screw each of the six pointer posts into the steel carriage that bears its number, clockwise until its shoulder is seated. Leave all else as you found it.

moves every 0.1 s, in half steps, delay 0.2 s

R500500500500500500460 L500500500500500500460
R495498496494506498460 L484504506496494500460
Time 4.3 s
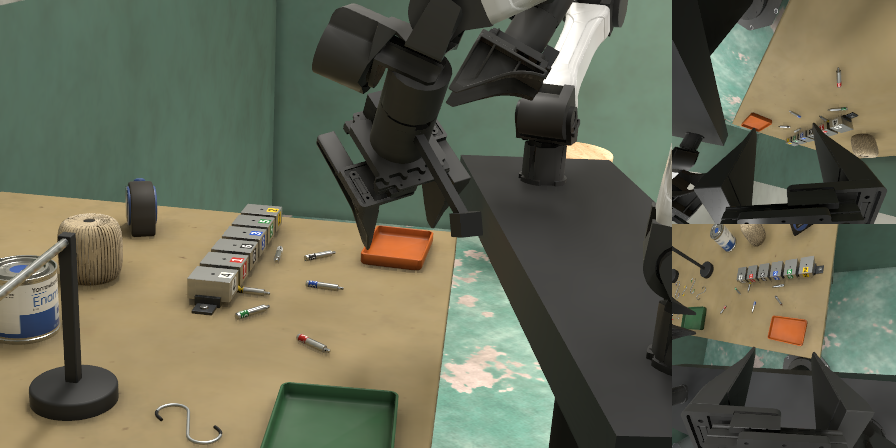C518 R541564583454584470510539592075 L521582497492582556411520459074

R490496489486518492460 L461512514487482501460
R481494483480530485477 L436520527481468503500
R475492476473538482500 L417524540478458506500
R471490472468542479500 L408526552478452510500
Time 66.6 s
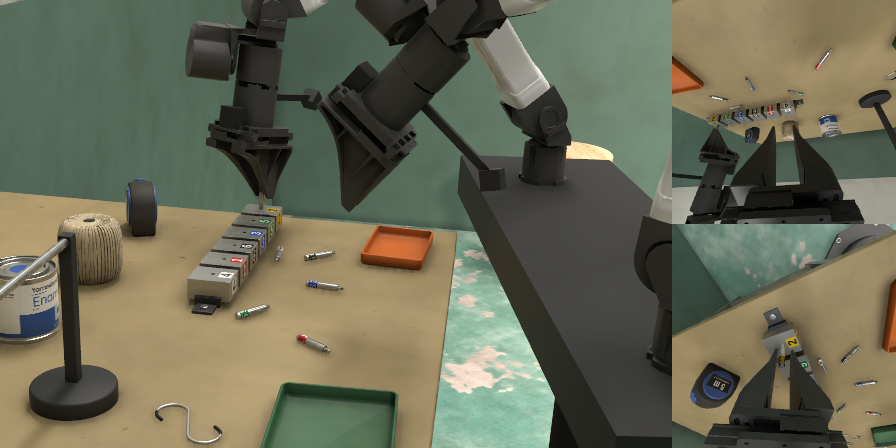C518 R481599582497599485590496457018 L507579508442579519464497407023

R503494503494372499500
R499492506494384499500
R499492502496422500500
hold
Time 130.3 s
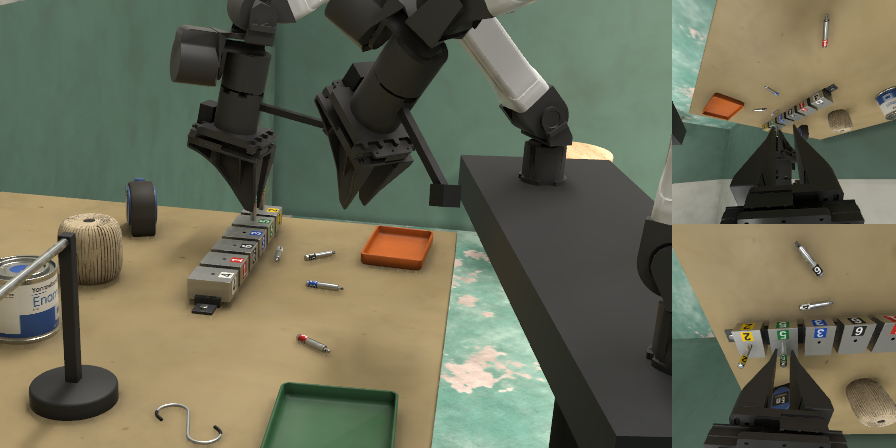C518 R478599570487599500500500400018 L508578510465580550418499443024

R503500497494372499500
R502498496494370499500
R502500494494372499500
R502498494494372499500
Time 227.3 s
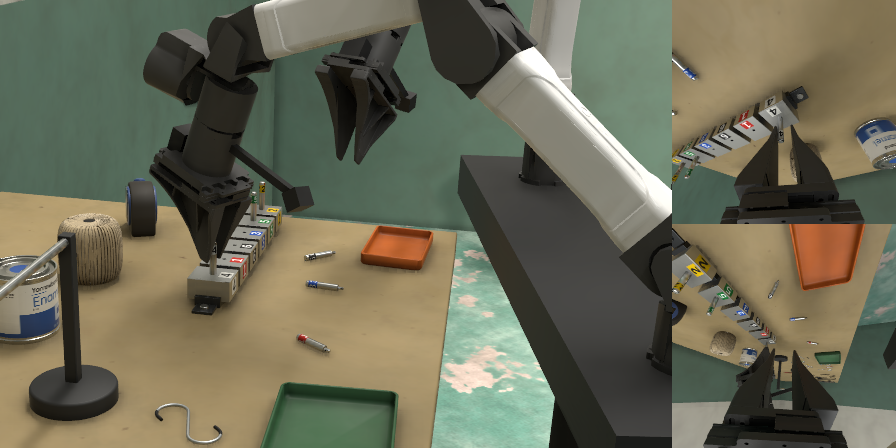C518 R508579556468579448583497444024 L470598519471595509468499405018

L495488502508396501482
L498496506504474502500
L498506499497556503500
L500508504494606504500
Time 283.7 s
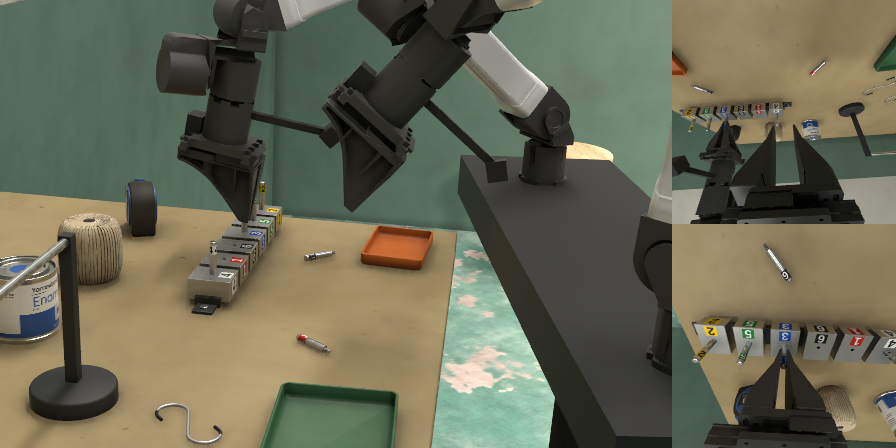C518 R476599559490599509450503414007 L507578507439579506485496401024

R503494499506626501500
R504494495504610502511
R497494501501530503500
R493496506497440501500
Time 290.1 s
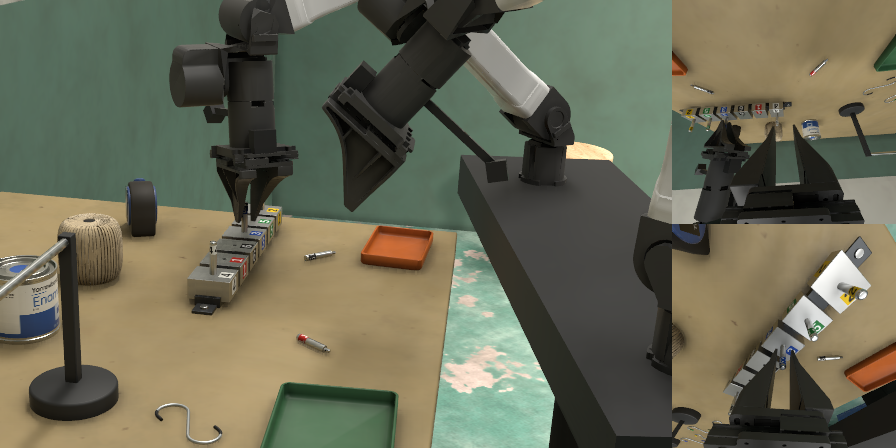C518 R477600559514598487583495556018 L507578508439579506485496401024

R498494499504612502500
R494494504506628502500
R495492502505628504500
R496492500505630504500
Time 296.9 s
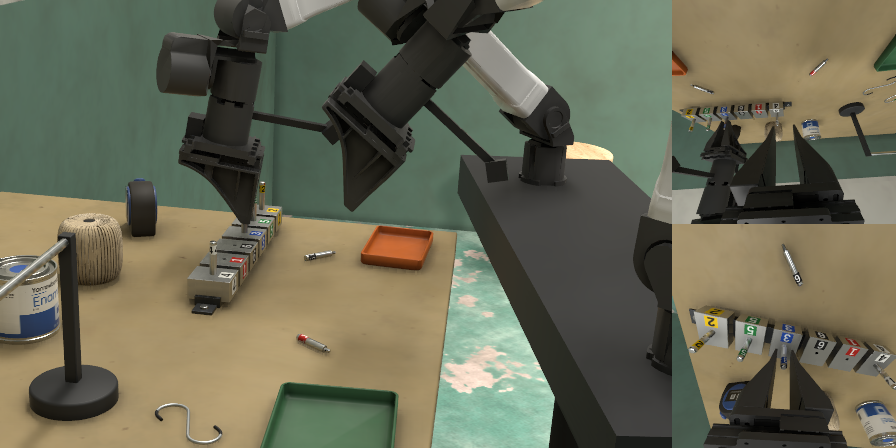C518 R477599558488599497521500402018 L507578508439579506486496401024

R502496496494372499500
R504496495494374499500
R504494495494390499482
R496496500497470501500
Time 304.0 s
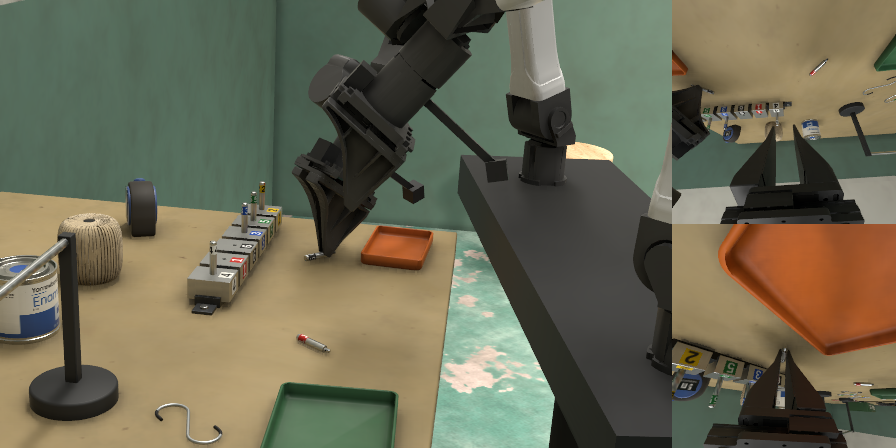C518 R503610559457585470554498416007 L507578508439579506485496401024

R488478488500548504500
R491506492503548503500
R495530496504536502500
R500548500502520501500
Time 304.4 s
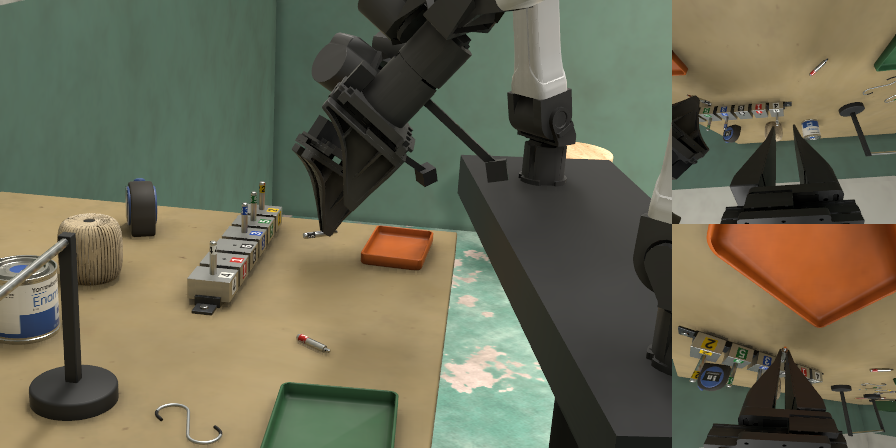C518 R502604558450585483531499405007 L507578508439579506485496401024

R504546502
R504536502500504500500
R504524502
R504518502503502499511
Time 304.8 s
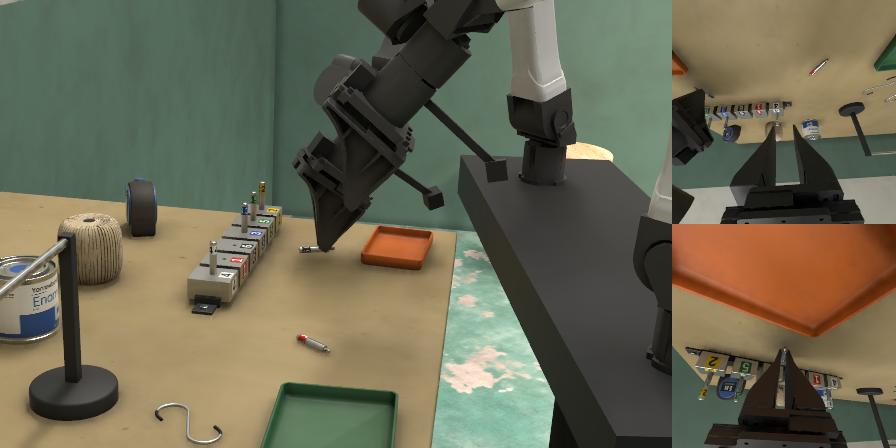C518 R501611558448585490519500402007 L507578508439579506486496401024

hold
hold
hold
hold
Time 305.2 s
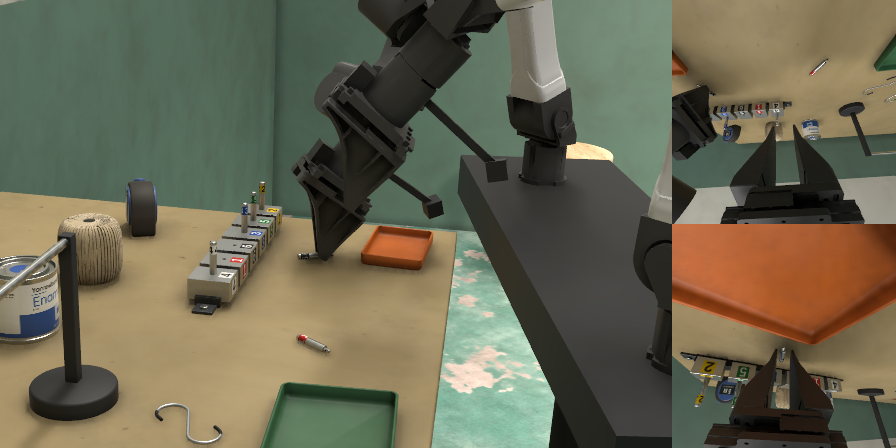C518 R501611557446584490519500402018 L507578508439579506486496401024

hold
R497476503501500498506 L489500526498494499500
R489440506500498500500 L476502555497488497500
R486418538502484496500 L465510585498484495500
R484416576504472491500 L466518599498480495500
R490428604504462486500 L474528611497478497500
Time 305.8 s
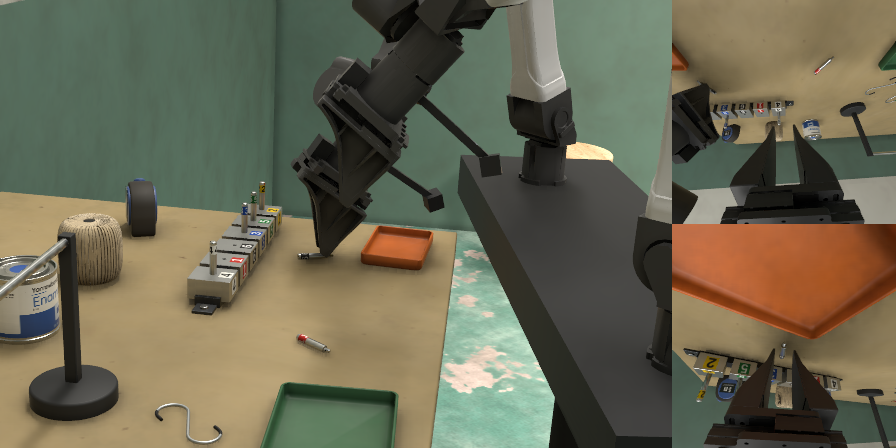C518 R501606559448585490520501402024 L504578514440580503490496401024

R498440610500454485500 L482536617496480498500
R509448615497450488500 L492550610497482501500
R515448616490448493500 L495560602497482503500
R520442609483448504500 L502574590495484502500
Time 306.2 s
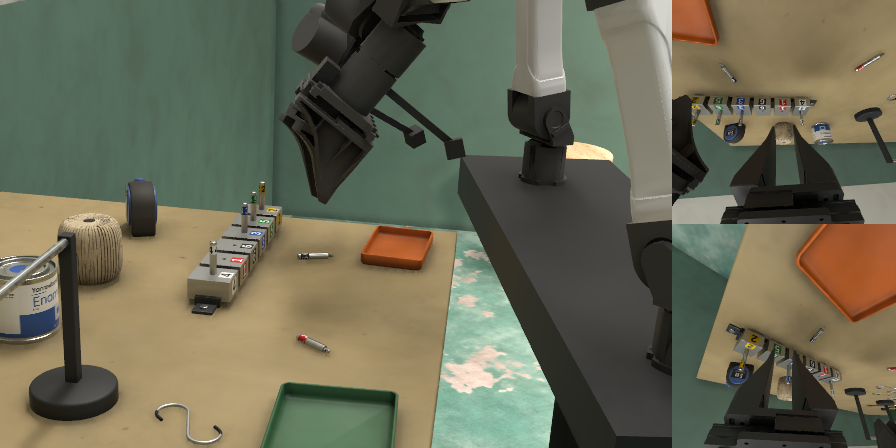C518 R500595579462590480545500411024 L499582536441581495504496400024

R522436599478448515500 L506582581497486503500
R522436579478456521500 L509586554497490503500
R518444558480468522500 L508578527
R514456539485478520500 L505560513497498501500
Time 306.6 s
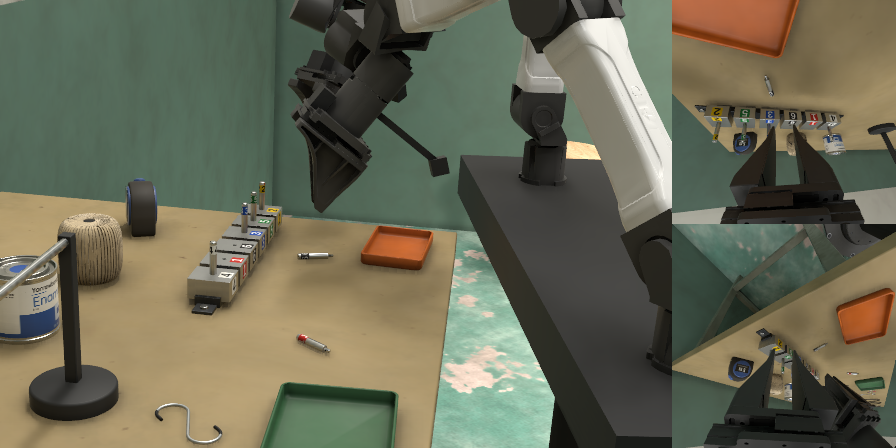C518 R505584601470585457575493435024 L499597554440579487515495401024

R509466524490486518500 L500544504
R503476512495492511500 L499530497
hold
L502518494
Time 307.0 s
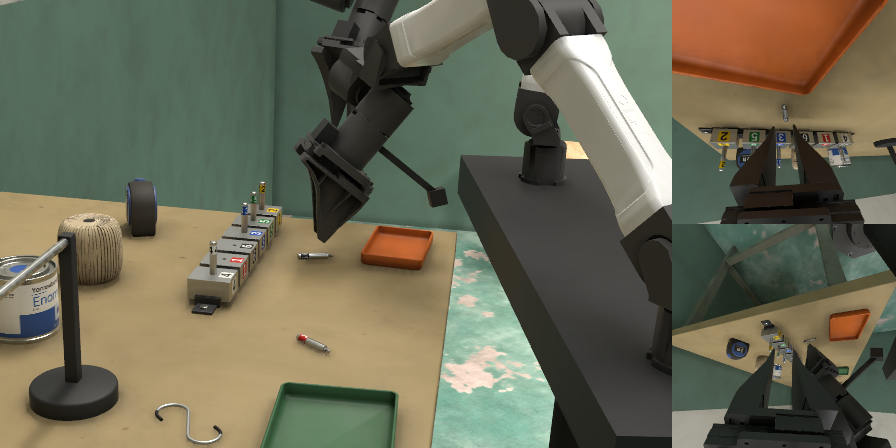C518 R507579607467579448582496443024 L499604556440579487515496401024

hold
R496490498498500504500 L501518494
L503526493
L507536494
R497492501 L505538493
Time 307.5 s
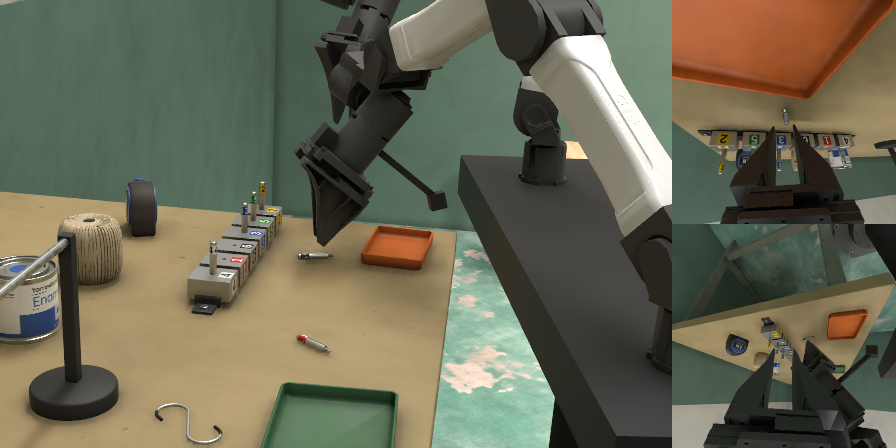C518 R508579607468578447583496444024 L500605556440579487515496401024

L503534497
L503526497
L503522497
hold
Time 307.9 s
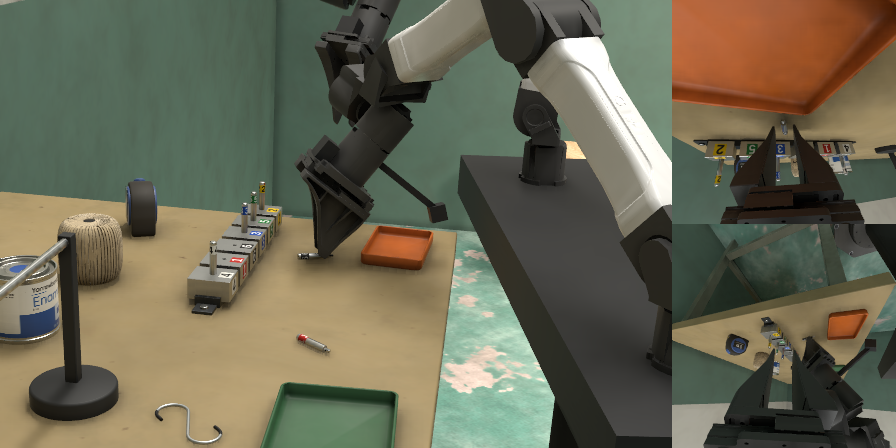C518 R507579607468578447583496444024 L500609556440579487515495401024

hold
L503518497496500498476
hold
hold
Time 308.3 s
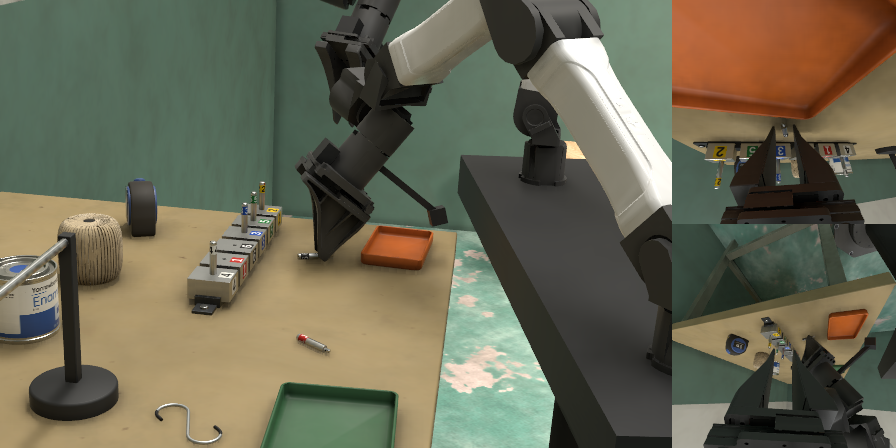C518 R507579607468578447583496444024 L500609555440579487515495401022

hold
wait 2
R494502484493508497500 L496474498500498500500
R488512467483516493500 L490432498502500501500
R481516453474522489500 L496412494506514492500
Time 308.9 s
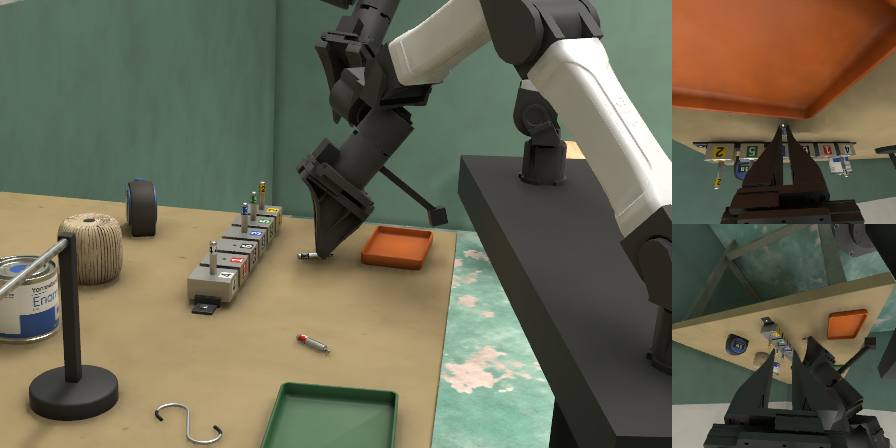C518 R507579607468578447583496444024 L500609555440579486516495401007

R480518446470526485500 L500410489510528482500
R480514441469528482500 L496422489517540481500
R481510439467528481500 L495442491521548483500
R483506438465526480500 L498464488521554487500
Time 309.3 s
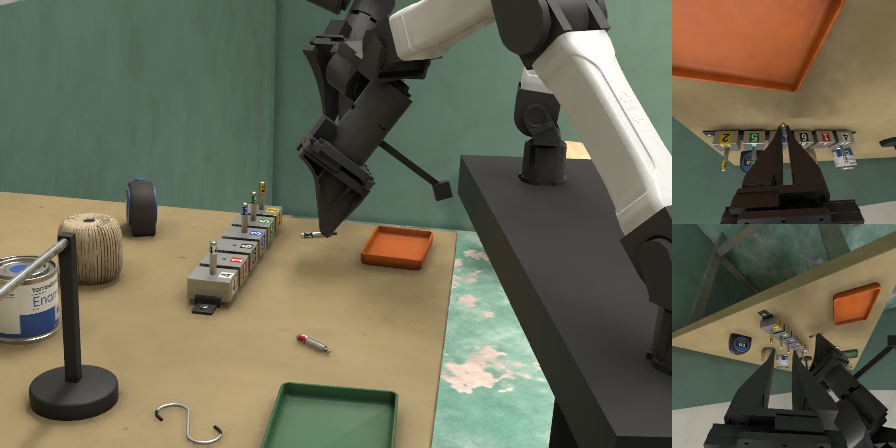C518 R503580597463571440569478431024 L500596553448585498499497400007

R488504438463524480500 L500476485519556491500
R490504437464520478500 L503480482519556495500
R493502436465518476500 L501476483522556501500
R495498437464518473500 L499470482525556508500
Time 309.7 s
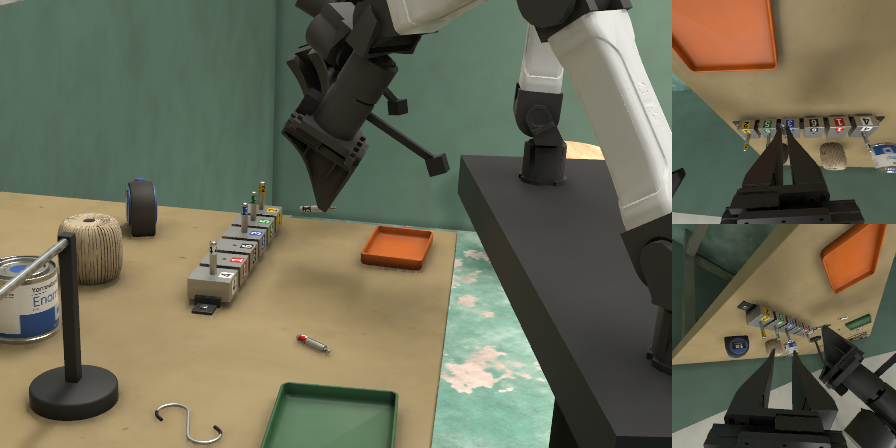C518 R499580586460560431553454429024 L500593550460588526464511408007

R497494436464516473500 L496468483526556516500
R501492437464514472500 L498468484524554519500
R505490437465510470500 L500468485525552522500
R510490441466508468500 L501468483526550526500
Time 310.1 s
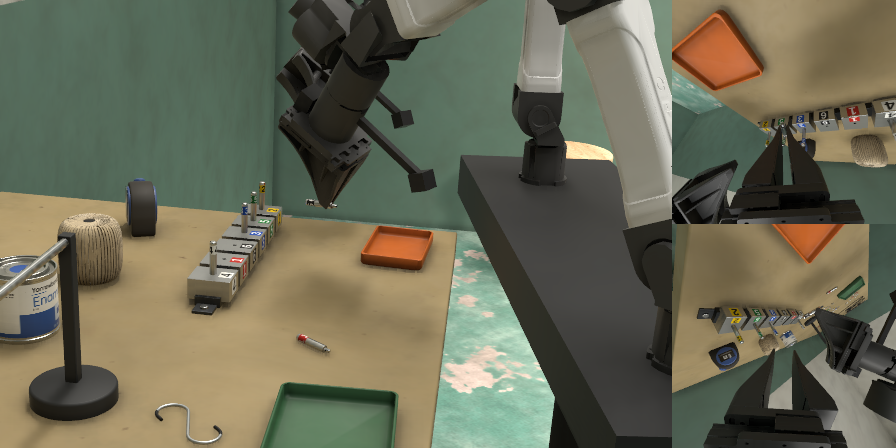C518 R498578574460550423535431437024 L501589547469580552431520430007

R513490440464508467500 L503466482525550528500
R515490439467506466500 L506466481525548533500
R518490438469502465500 L508464482524544534500
R518496443477502473500 L510468482521536531500
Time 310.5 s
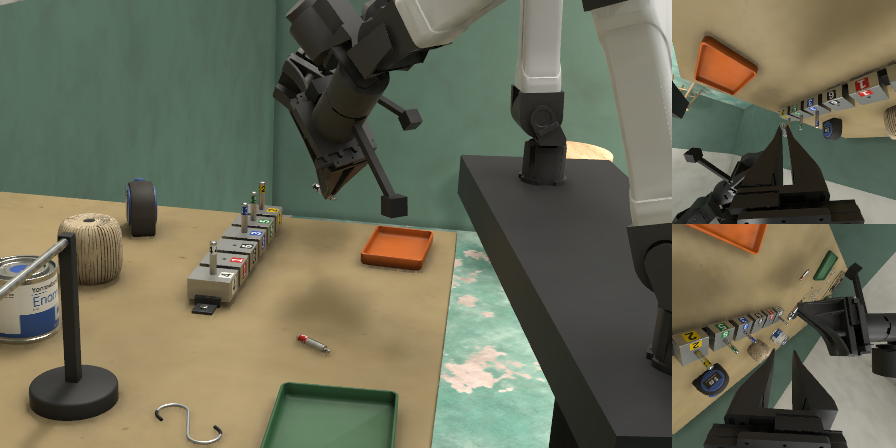C518 R499576565464540416518414452024 L501585544477568570412516456007

R517508451486502481500 L507470488519528526500
R511514464 L506476492514520519500
R507514475 L505482493509514515500
R504512486499500497500 L502486496
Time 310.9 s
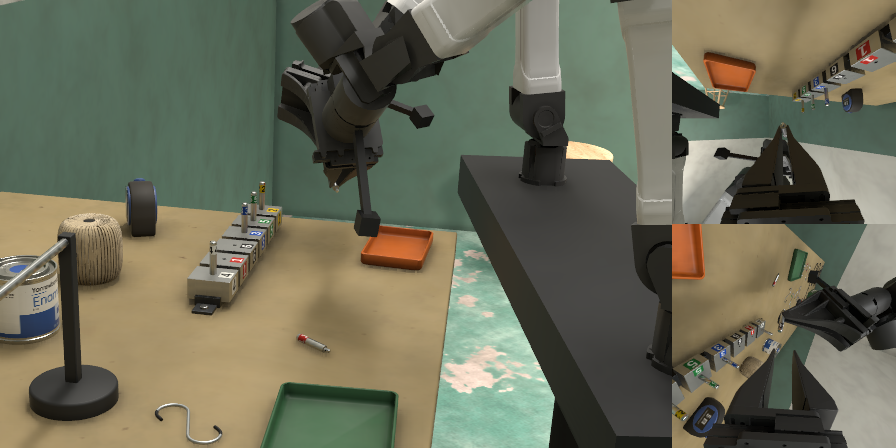C518 R501574554468534411503407463024 L503581541483554582403503478007

L501488498
hold
hold
R506516485 L500490500503502503500
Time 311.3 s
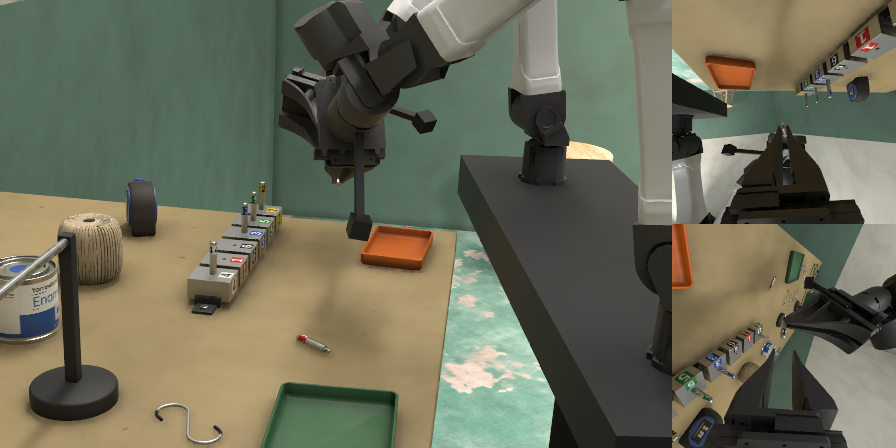C518 R502575552468533411503407464024 L503580540484552584402500482007

R509522474499498497500
R511526465
R510524467
R509522469
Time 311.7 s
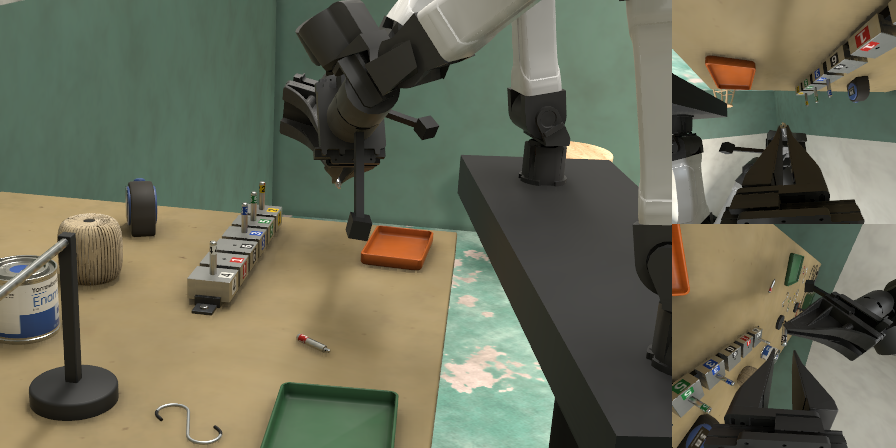C518 R503577548470533411503406465024 L503580540485552584402500482007

R508520475
R505516483
R505514489
R503512493
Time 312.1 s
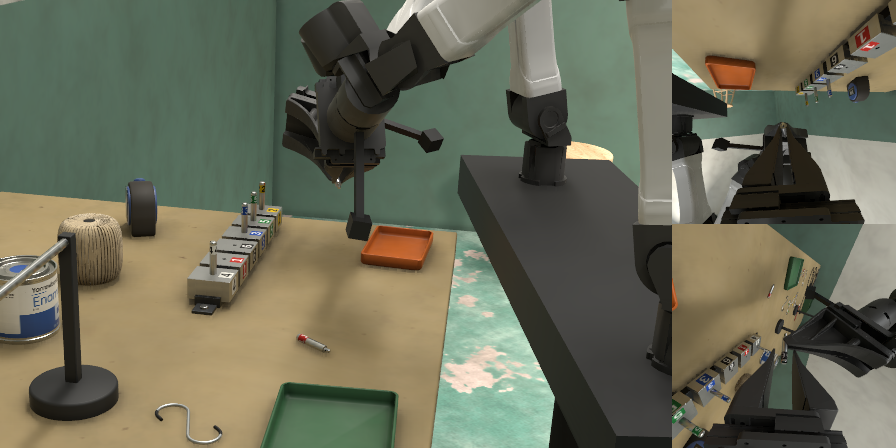C518 R504580543469533411503406465024 L503580540485552584402500482007

hold
R503508497
R503508497501500498476
hold
hold
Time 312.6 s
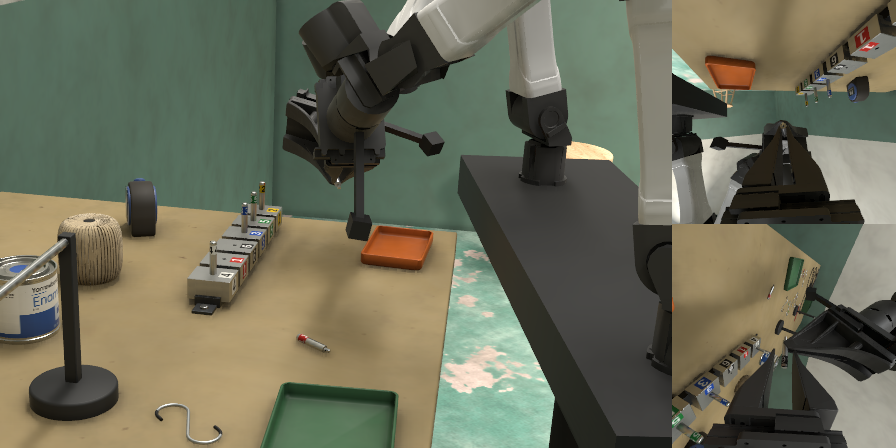C518 R504580543469533411503406465024 L503580540485552584402500482007

hold
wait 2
L499488502505502504517
hold
hold
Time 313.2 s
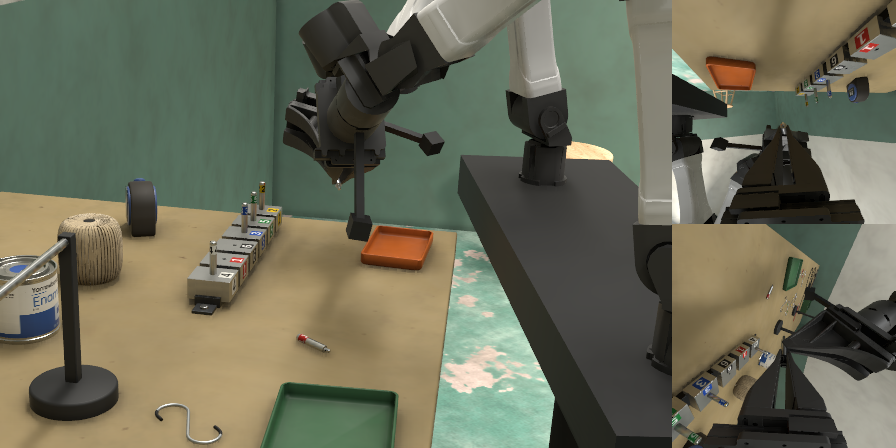C518 R504580543470532410504406465007 L503581540485553584402500482011

L500488500
R499502508 L502488490502502501500
R491486526499500502500 L508490475500502500500
R476482535505500509500 L512490453499498497500
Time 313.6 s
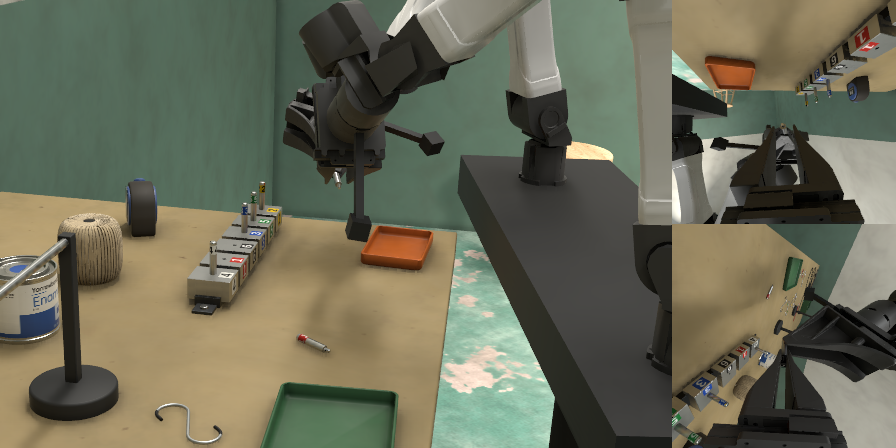C518 R504580543469532410504406465007 L503580540485552584402500482024

R452490531517500516500 L514488432497496497500
R438502512529496523500 L511488415492486494500
R435514494537488529500 L508492401483472493500
R439526485544486530500 L506498391479462489500
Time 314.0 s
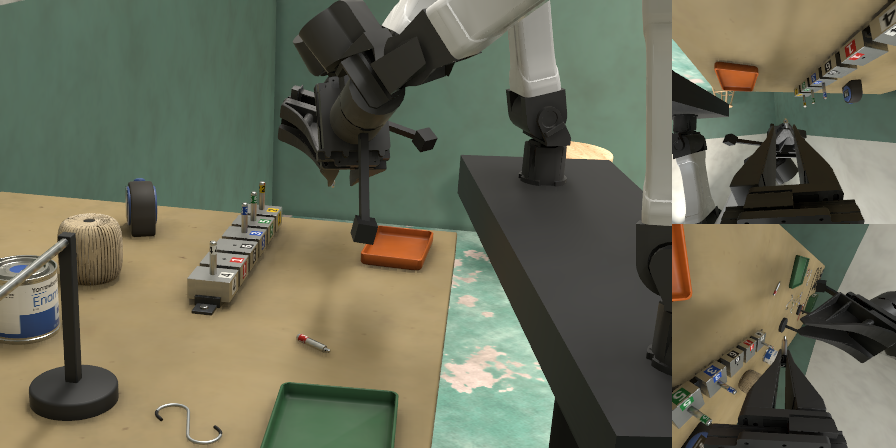C518 R499580548469538413507410458007 L504579530483554583402501479024

R451534481547482527500 L506504391475458487500
R461532483548480525500 L510508391472454484500
R464526487547476522500 L518508392472454484500
R468520488547474522500 L523504401475458487500
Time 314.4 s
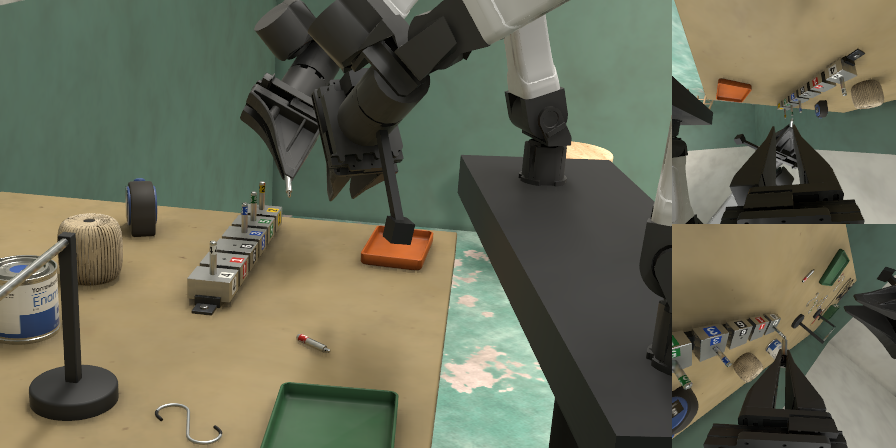C518 R488584546467555423530429436007 L505579510468566568410502456024

R472518490547472522500 L524504419481466489500
R479516493545470522500 L520504439484474491500
R482514497544470519500 L516504457490482493500
R485512500543468516500 L512504472493488495500
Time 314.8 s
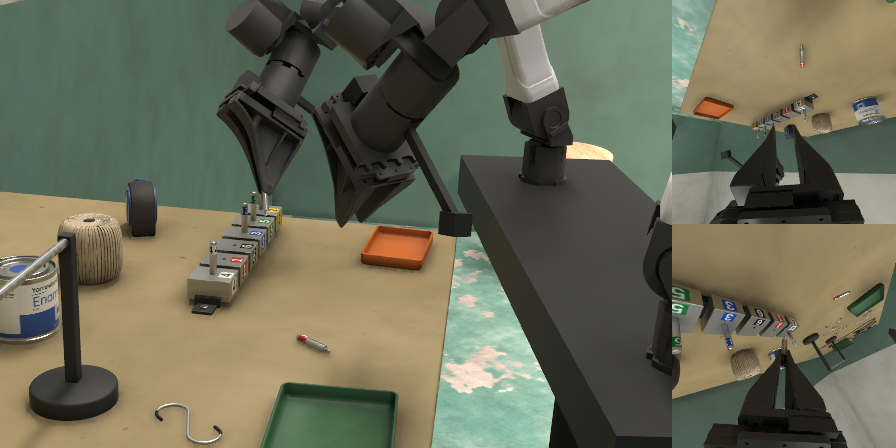C518 R482588544469574440554462425007 L508579492459579546426500433024

R484510502545466517500 L509502484
R483514504540468513500
R483520504531474509500
R481526505519482506500
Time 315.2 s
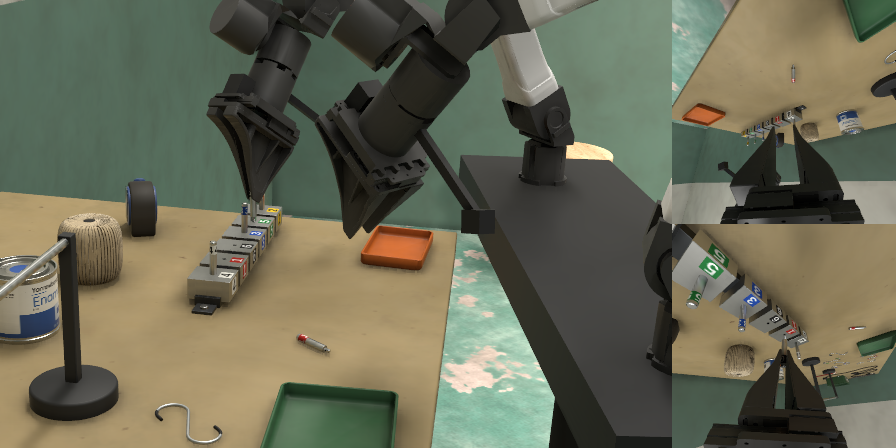C518 R479589545471584455571487430007 L509580489458580542429500430024

R478530506507492503500
R480528502
R481522503
R484514502
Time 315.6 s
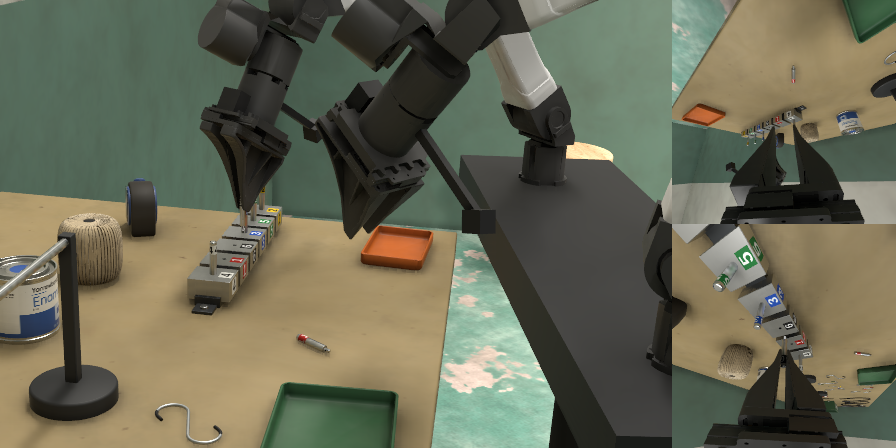C518 R476594546473588462577497437007 L509580489458580542429500430024

hold
hold
R491502500
hold
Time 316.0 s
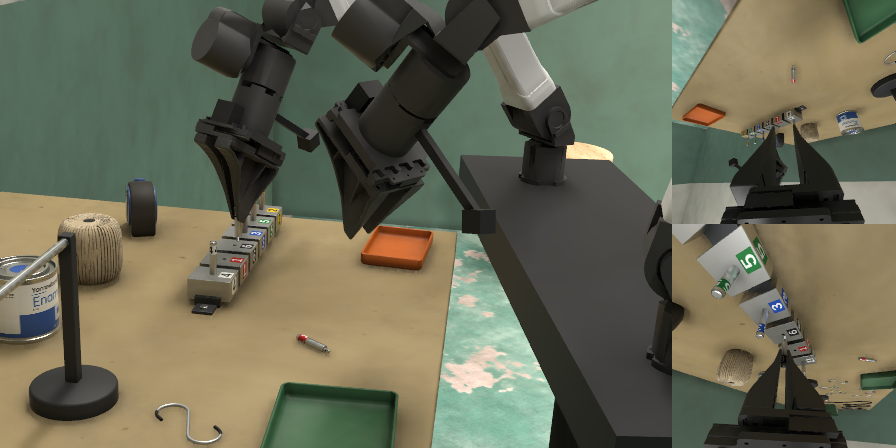C518 R475596546473588462577497437007 L509580489458580542429500430024

R491506500
R490512498501500503500
R493514497
R494514499
R496514500
R499518502503500499500
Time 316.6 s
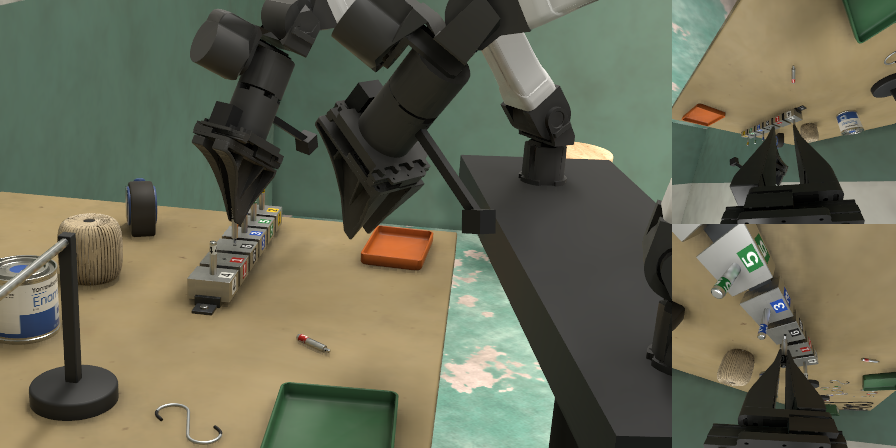C518 R474597546471588462577498437007 L509580489458580542429500430024

R503518503503500497500
hold
R502514501
hold
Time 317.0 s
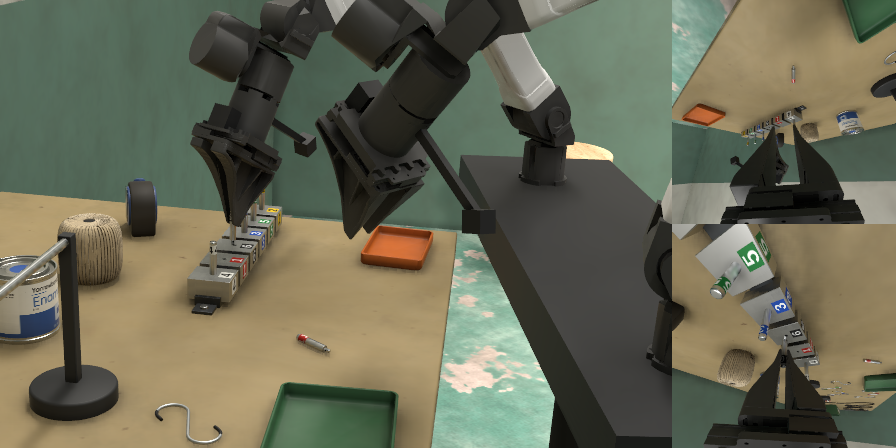C518 R473597546471588462577498436007 L509580489458580542429500430024

hold
R500500500498500499500
R501490498497500501500
R502488494
R500490500
R504502502499500497500
R504514500502498496500
R504516500
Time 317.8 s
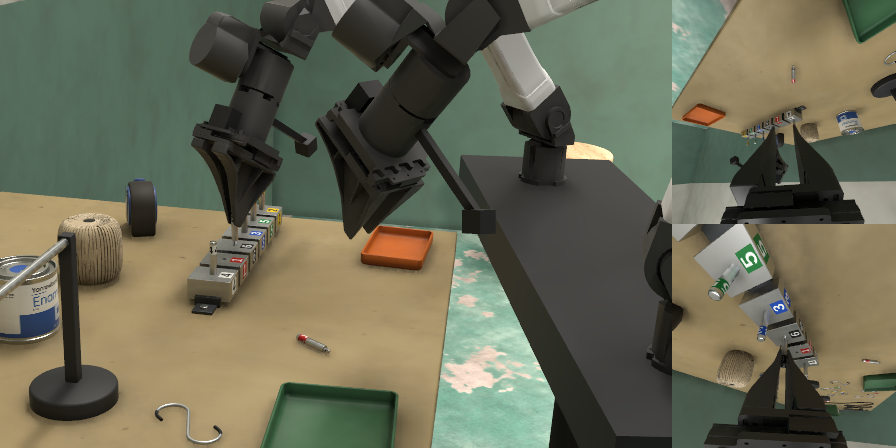C518 R474598546472588462577497437007 L509580489458580542429500430024

R504516502502500496500
hold
hold
R501506498503526499500
R498502495504556502500
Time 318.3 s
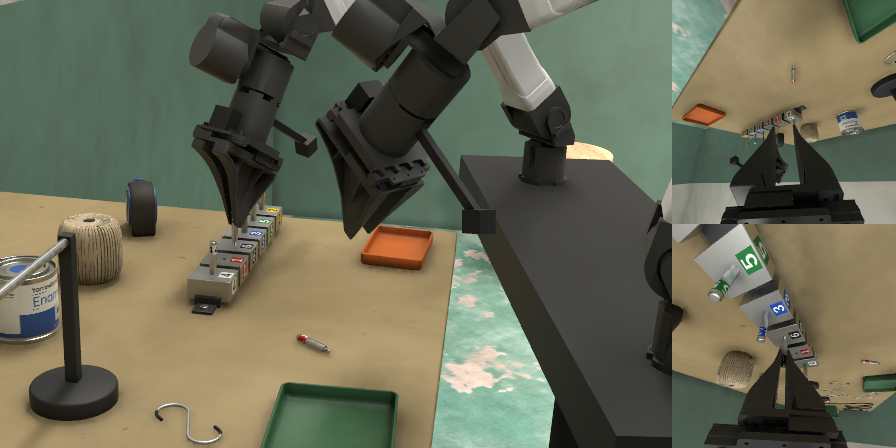C518 R474598546473588462578497437007 L509580489458580542429500430024

R499506497506584502500
R498510499506602501500
R498510499506612501500
R497510501506610502500
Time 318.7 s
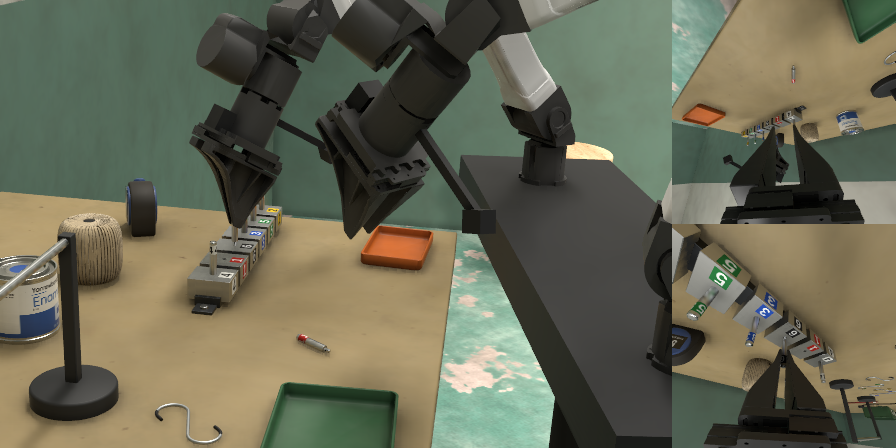C518 R474598546458589483536499407007 L509580489458580542429500430024

R499508502506596502500
R499508502506580502500
R500508500504562500500
R500508500504548500500
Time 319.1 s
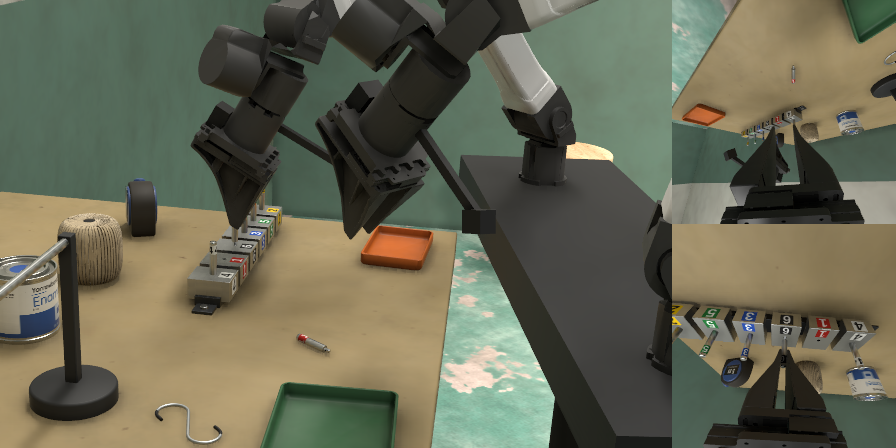C518 R474598546457589515471502404007 L509580489458580542429500430024

R500508500504536500500
R500510500504530502500
R500510500502526501500
R499510502503522499500
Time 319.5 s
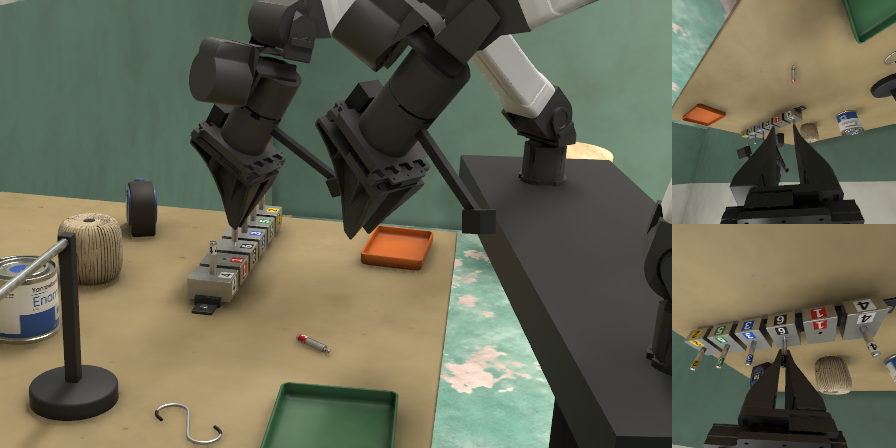C518 R474597546462588528446503416007 L509580489458580542429500430024

R500510500503518499500
R503510499504516500500
R500510500503512499500
R500510500503510499500
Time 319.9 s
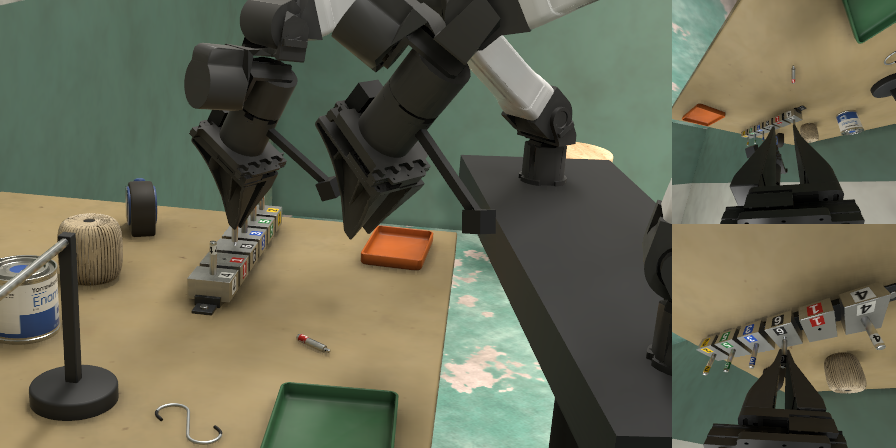C518 R474597546466588533435503424007 L509580489458581542429500430024

hold
R502512501502504501500
hold
R502512501503502499500
